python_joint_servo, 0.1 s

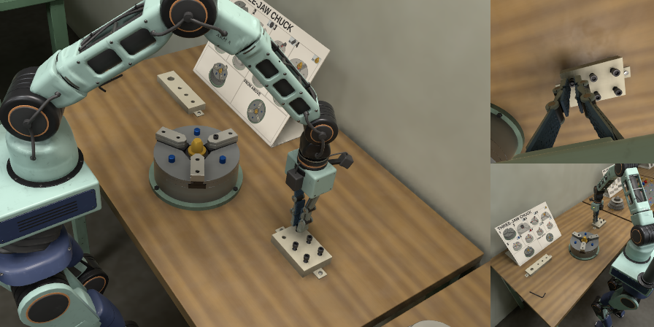R joints 32 46 0 92 0 41 -32, 489 -290 57, 1 0 -100, -1 -100 0, 11. Torso joints 396. Base. Camera -210 -955 1049, 47 59 -66, 82 -56 8
arm.servo_j([0.567, 0.804, 0.002, 1.609, 0.002, 0.723, -0.560])
arm.gripper.move(0.011)
torso.move(0.396)
base.move(0.000, 0.000, 0.000)

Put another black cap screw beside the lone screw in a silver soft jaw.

arm.servo_j([0.571, 0.753, 0.009, 1.614, -0.004, 0.768, -0.581])
arm.gripper.move(0.000)
